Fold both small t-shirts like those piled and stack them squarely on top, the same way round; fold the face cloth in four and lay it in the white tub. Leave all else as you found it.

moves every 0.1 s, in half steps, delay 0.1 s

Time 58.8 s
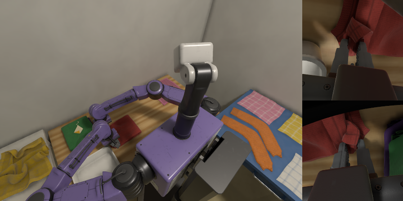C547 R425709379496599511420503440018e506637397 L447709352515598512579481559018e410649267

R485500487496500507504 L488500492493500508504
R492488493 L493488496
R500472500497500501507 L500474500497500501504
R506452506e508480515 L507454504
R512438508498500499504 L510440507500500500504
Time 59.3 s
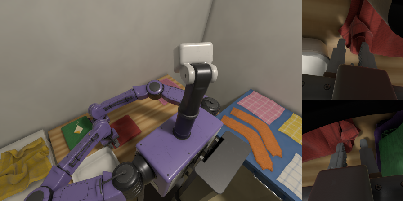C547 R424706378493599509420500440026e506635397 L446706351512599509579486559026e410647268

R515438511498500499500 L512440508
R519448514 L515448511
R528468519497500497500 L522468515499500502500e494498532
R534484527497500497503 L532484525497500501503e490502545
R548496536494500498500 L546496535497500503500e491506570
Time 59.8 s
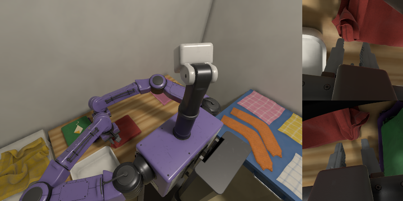C547 R427697380494600508420500440033e509630401 L449697353511599509579486559033e409644271

R559500545 L557500545496500505500
R571498555493500502500e563484580 L568500552496500507500
R578500560493500502503e571488581 L573500556493500508503
R580500560493498502500e578494579 L575500557493500510500
R577500557493498502500e579498570 L573500554493500510500
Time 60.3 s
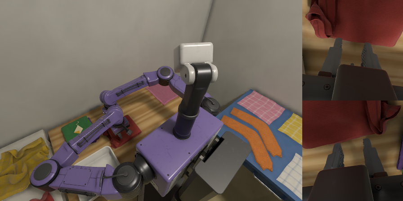C547 R442697391493600503420496440036e523626419 L463697364506600504580493560036e408644295

R566500550493500502500e575504561 L567500548492500512500
R556500542491500503503e566504550 L557500540492500512503
R544506533491500503500e553506537 L544504533492500512500
R537512528491500503500e547512531 L535510528492500512500
R531522522493500502500 L529520521491500510500
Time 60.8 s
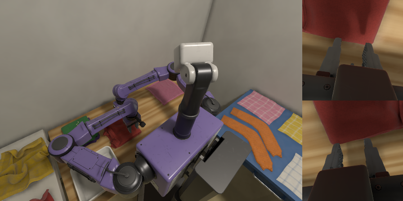C547 R454697400490599497421490440039e537627429 L474698372497600498580503560039e415639316

R527530521493500502503 L525528520491500510503
R524536518493500502500 L524536518493500510500
R520538517492500504500 L521538515493500510500
R515536511 L515536511495500509500
R510530507495500503500 L510530507496500507500
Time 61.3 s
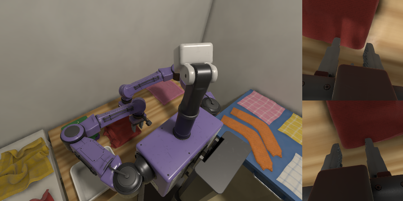C547 R458704404488599492421486440042e543632433 L479704376490599492579513560042e421639326

R505520504 L507520504
L504510501497500501503e504512508
Le501510503
L500500500500500500500
hold
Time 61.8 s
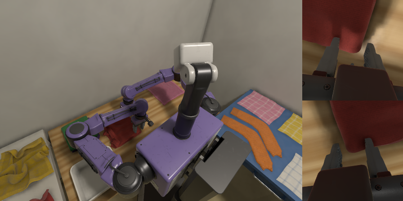C547 R459707404487599491421484441042e544633434 L480707376488599491579515560045e422641329

hold
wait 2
R501506498 L500508500
R499514496e498512499 L501516498
R500524494e497522501 L501524498
R500528494e496520501 L499528497
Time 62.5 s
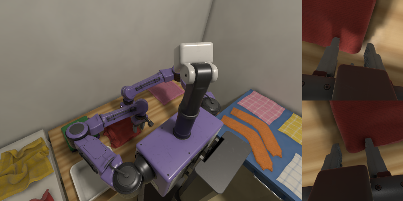C547 R459708404487599491421484441042e544635434 L480708376488599491579515560045e422642329

R499526496 L499526497
R499524497 L501524498
R501520498 L501520498
R500516500 L500516500
R500514500 L500512500
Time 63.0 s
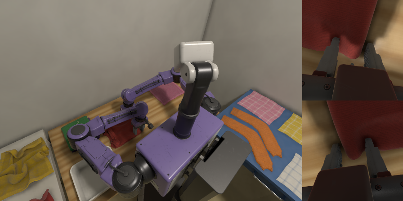C547 R459713403487599491421484441042e543637433 L480713376488599491579515560045e423645329

L500508500
R499506497 L498506499
R497504497500500500496 L496504499500500500493
R495504496 L495504496
R495502496500500500494 L493504496500500500489
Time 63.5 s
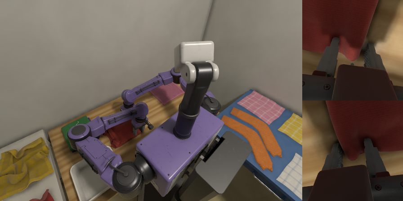C547 R459714403487599491421484441038e542637433 L480714376487599491579515559039e423645328

R495502496 L495502496
R495502496501500498492 L495502496500500500490e494510492
R495502496 L495502496e494512492
R495502496501498498494 L495504496501500498497e494508492
R495502496 L493504496e494500492
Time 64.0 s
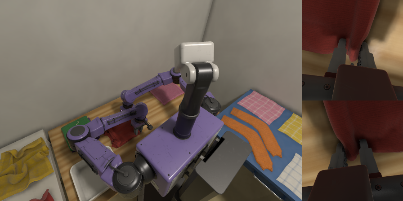C547 R458714402487599491421484441021e541638433 L479714375487599491579516559022e422646327

R494504498500500500494 L495504496499500497492e494502492
R495502496 L493502496
R495504496502500501493 L493504496498500499494
R495504496 L493504496
R493504496500500500494 L493504496500500500494
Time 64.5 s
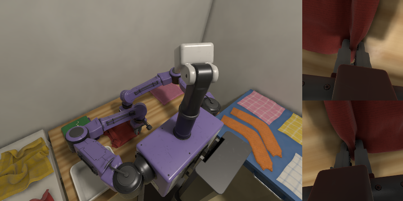C547 R457713401487599491421484441012e541638432 L478714374488599491579515559012e421645326

R493502496500500500494 L492504493500500500494
R493504496
hold
L497504497
hold
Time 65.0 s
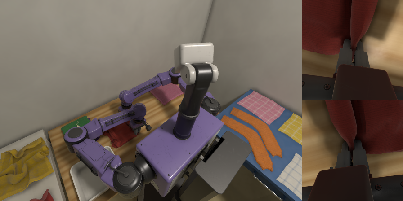C547 R456713401487599491422484440008e540637432 L477714374487599491579515559008e420645325

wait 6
R498498499501500498500 L496498499501500498500
R496490499501500496500 L495490496
R494478498504500495500 L493480496503500497500
R493470496504502495500 L492472493504500495500
R494462494504502495500 L490464493504498493500e485488474
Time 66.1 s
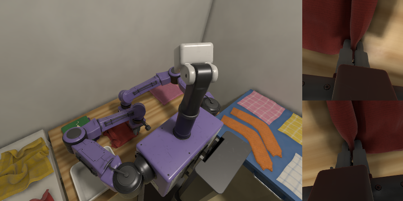C547 R455711400489599492421486440008e538635431 L476712373488599492579514559008e419643323

R492458493504500495500 L490458491e482486471
R488454492504500495500 L486452490504500495500
R483450488504500495500e476474482 L483450488504500495500
R476444482506500495500e472472477 L478444485504500495500
R471438479506500495500e466474473 L474440482504500495500
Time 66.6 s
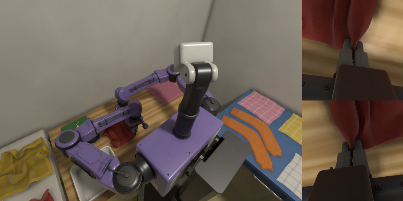C547 R453703399492599494420490440008e535630429 L474703371492600495580509560008e416640318

R468434475506500495500e464468468 L471434479504500495500
R468432475504500495500 L469432478504500495500
R471430479504500495500 L469432478
R472430481504500495500 L469430480503500497500e488468450
R478430485 L470430480501502496500e489472453
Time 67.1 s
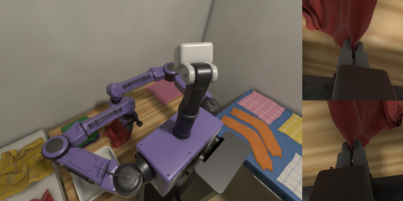C547 R446689394496600498420495440008e527622421 L467689367496600498580504560008e412632306

R481430488503504497500 L472430481501504496500
R482426490503508497500 L472428483501508496500
R483424493501512496500 L472426483503510497500
R485424493501514496500 L471426485503514497500e498476460
R487428494501516496500 L471428485501518498500e500478466
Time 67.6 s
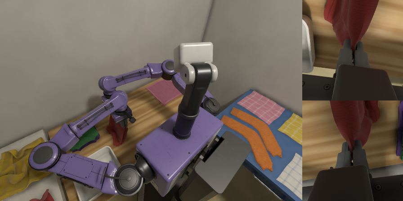C547 R442674392498600499417498444008e524615414 L461674363499600500582501557008e410626296

R489436496503518499500 L471436487501520498500
R492442500501522498500 L470442489500522500500
R495450503500524500500 L469450491500524500500
R500456506500528500500 L469456491500526500500
R503462509500530500500 L466462494498530499500
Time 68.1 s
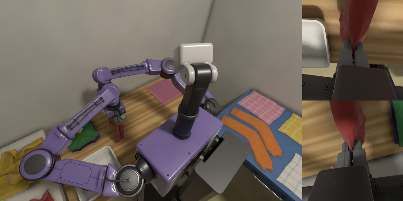C547 R440661391499600500410500456008e523608409 L455661361500600501590500544008e410623291

R507466513500534500500e508482494 L466466496500534500500e495504490
R509470513500538500500e509482497 L465468500500538500500
R510472514500542500500e511482499 L464472501500542500500
R510476514500544500500 L463478503500542500500
R511482512500544500500 L465482506499542502500
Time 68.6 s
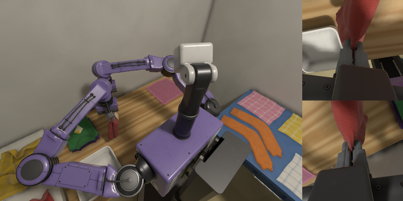C547 R442654394499600500402499481008e525604408 L448654360501600501598499519008e410624289

R512486510500542500500 L465488506499542502500
R512490508500542500500 L466490508499542502500
R515492507500542500500 L465494510500544500500
R515494505500544500500 L465494512500544500500
R518494503500544500500 L463494512500544500500
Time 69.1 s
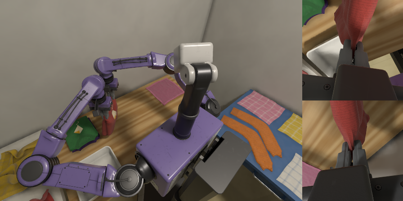C547 R444652396499600500400499508008e527601408 L441652362500600500600500492008e410625289

R518494501500546500500 L465496512500544500500
R519496500500546500500 L464494514500546500500
R518496497498546499500 L466496517499546502500e500504508
R518496497498544499500 L467496519499546502500e501496509
R516496496500544500500 L469498520501544503500e502492507
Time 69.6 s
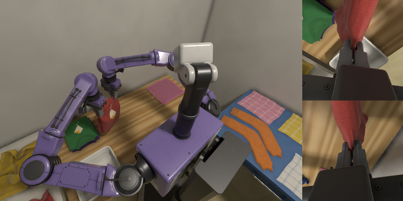C547 R447651396499600501408499539008e531596407 L434651364501600500592499461008e409628290

R514498496500542500500e512486495 L471498520502542501500e501492509
R513498493500542500500 L475498521502542501500e503492511
R511500493500540500500 L476498522500540500500e502494513
R507498492500540500500 L478498525500542500500e502498520
R505498491500542500500 L479500527500542500500e502500520
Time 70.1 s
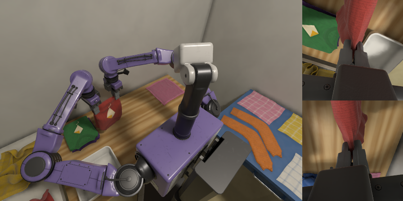C547 R450651395499600500424499565008e534592405 L428651369500600500576500435008e410626292

R505500489499542497500 L477500526500542500500e504500522
R506500487498542499500 L477500528502542501500e503502524
R504500487500542500500 L477500528502542501500e504500522
R504500487500540500500 L479500527502540501500e504498522
R504500487500538500500 L482500526500538500500
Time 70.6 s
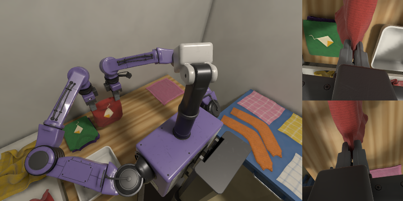C547 R451650392500600500447500585008e535589402 L423651374501600500553500415008e410626297

R504500487500534500500 L482498524499534502500
R502498488500530500500 L483500522499532502500e505496518
R501500490500526500500 L486500517502526501500e503496509
R500500492500520500500 L490500514502520501500e503498511
R502500494500514500500 L493498508502512501500
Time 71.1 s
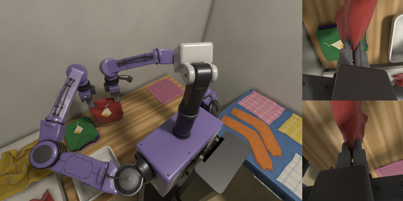C547 R452651390500600500470500595008e535586397 L419651380500600500530500404008e411625301

R501498498
hold
hold
hold
hold
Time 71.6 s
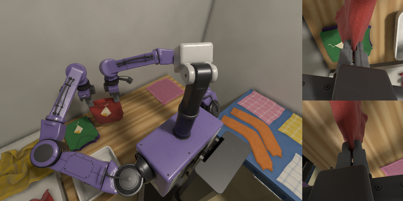C547 R452650389500600500474500597008e535586397 L418651380500600501526501403008e411626302

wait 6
B500500501
B503500508
B509500522
R498500499 B516501540
R494502498 L494504498 B522501556
B526502566
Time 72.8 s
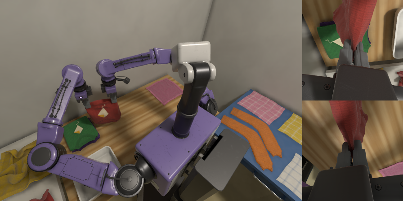C547 R444650386499600500467500594008e523586400 L411650374500600500533501406008e409626294

B529502572
L501498496 B529502574
B528502569
R501500498500498500500 L501498498 B524502562
R503500499 B520501549
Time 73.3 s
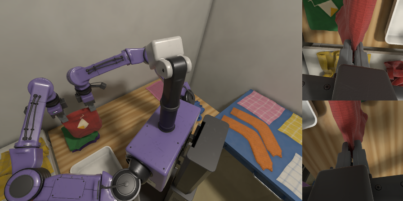C547 R420650371500600500447500585008e497586403 L391651353500600501553501415008e407626276

L502498501 B513501533
L503498503 B506500515
R505496506499502502500 L505498506
hold
R503498503 L503498503
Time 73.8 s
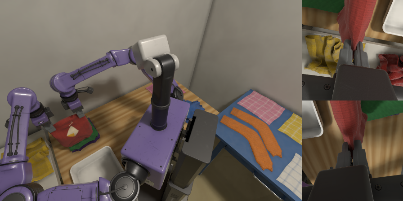C547 R411650363500600500438500579008e485586403 L383651342500600501561501421008e408626267

hold
hold
hold
hold
hold
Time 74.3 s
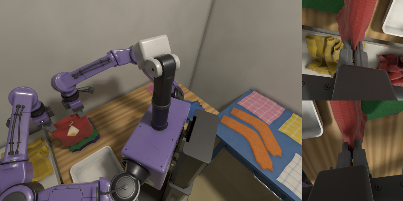C547 R411651363499600500439499579008e485586403 L383651342500600501561501421008e408626267

hold
hold
hold
hold
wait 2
R510504488 L510502488
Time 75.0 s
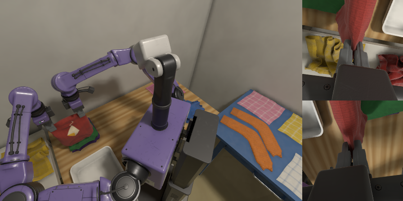C547 R411650363499600500439499579008e485586403 L383651342500600501561501421008e408626267

R519506479 L522506477
R531512468 L531510466
R537514461 L537514461
R538518459501498498500 L538516459
R535520463 L537520461498498499500
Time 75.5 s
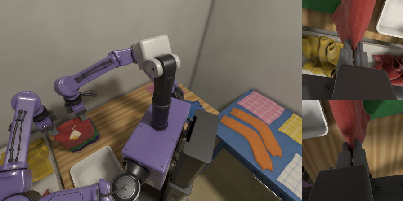C547 R416652358499600500439499579008e486584402 L388652337499600501561501421008e409626261

R531522468 L531522466
R527524473 L527524473
R520526481 L520526483e504518480
R513526491 L511526491e500524487
R504530501 L504528501
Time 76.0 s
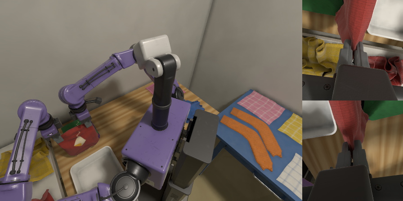C547 R421658352500600501438500579008e488583399 L394658330499600500562500422008e411630253

R498532508 L498530508
R494536513e488516513 L494536513
R491536516e488518513 L491536516
R488536519 L488538517
R485536522 L485536521
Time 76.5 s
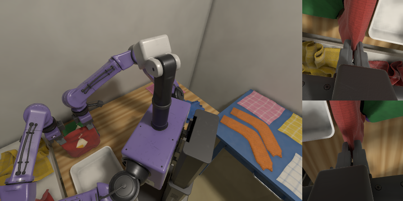C547 R420664354500600500438500579008e486585401 L393664332500600500562500422008e410634254

R482538526 L482538526
R475538532 L475538532
R471538539 L471540539
R467538546 L466540544
R466540548 L465540546
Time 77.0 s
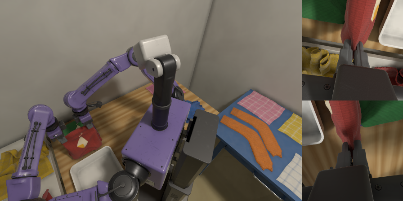C547 R416672360500600500438500579008e482588403 L389672339500600500562500422008e408638259

R465538546 L464538548
R466538544e484520510 L465538546e491528550
R466536544e477530520 L466536544e494530548
R466538544 L468536542
R466538542 L468536542
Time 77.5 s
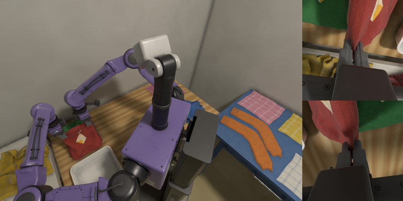C547 R409680369500600500438500579008e478593406 L382680348500600500562499422008e406643269

R468536542 L468536542
R468536542 L466536542
R468534542 L467534540
R469534541 L469534541
R469532539 L469534539e506524550
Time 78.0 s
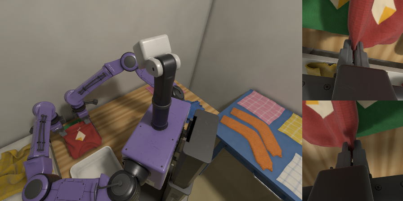C547 R401688379500600500438500579008e472602410 L374688357500600500562499422008e406647281

R469532539 L469532539
R470532537501500503500 L470532537501500503500
R472532537 L472532537503500503500
R472530535503500503500 L472530535
R475528534 L475528534503500503500
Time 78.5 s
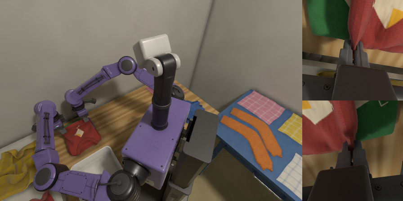C547 R395695387500600501438499579008e469608411 L368695365500600500562501421008e407651291

R475526532503498503500 L475526532503500503500
R476524530503500503500 L477524528505500504500
R479522527505500504500 L479522527
R482520524 L480520523505500504500
R483518522505500504500 L483518522
